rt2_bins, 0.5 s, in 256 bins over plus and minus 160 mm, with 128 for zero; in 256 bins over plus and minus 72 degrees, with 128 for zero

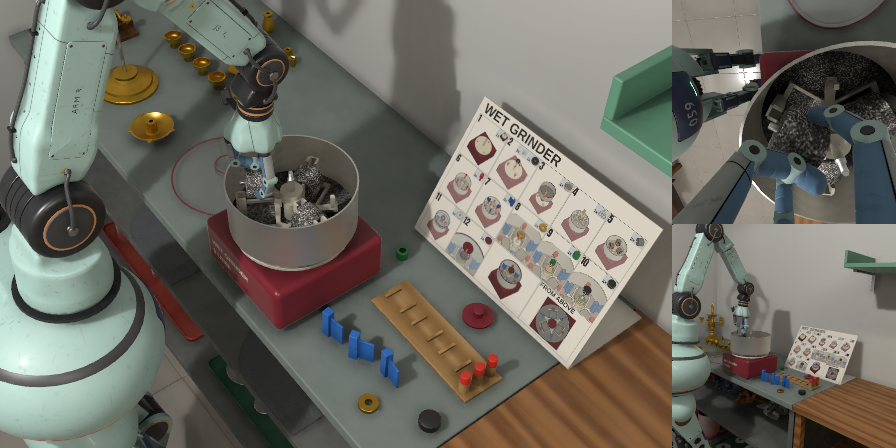R 329 17 244, -10 7 -99, 84 -54 -12, 53, tips 0 28 103, 33 16 147, -33 19 147. Base. Camera -258 -1009 1365, 41 55 -73, 80 -60 0

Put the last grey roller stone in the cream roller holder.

0 128 128 101 129 129 127 187 128 128 128 128 128 128 128 128 128 128 128 128
